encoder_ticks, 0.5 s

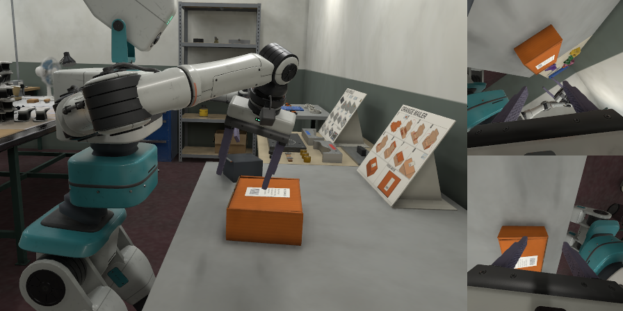R joints 109 60 -94 99 -54 96 -40, 394 -233 176, -22 35 -91, -96 6 26, 90. L joints 89 85 -92 108 -20 62 -110, 404 202 198, 9 -95 -31, 90 -6 43, 90. Torso joints 272. Base. Camera 418 -1122 421, -5 97 -22, 100 6 2
3294,2728,973,3178,1437,3143,1596,90,3058,3010,1004,3280,1817,2750,798,90,272,0,0,2048

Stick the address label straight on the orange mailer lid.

done
